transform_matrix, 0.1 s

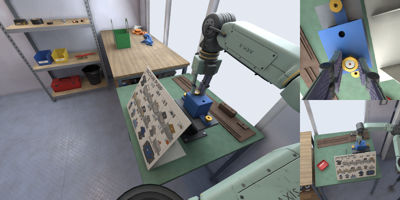R 670 -207 257, 0 0 -100, -9 100 0, 27. Base. Head 0 42. Camera 239 0 586, 74 0 -67, 0 -100 0
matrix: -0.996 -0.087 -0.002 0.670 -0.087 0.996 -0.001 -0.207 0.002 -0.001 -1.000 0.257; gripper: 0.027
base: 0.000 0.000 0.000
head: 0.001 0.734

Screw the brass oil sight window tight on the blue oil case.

matrix: -0.910 0.415 -0.003 0.672 0.415 0.910 0.000 -0.207 0.002 -0.001 -1.000 0.257; gripper: 0.000
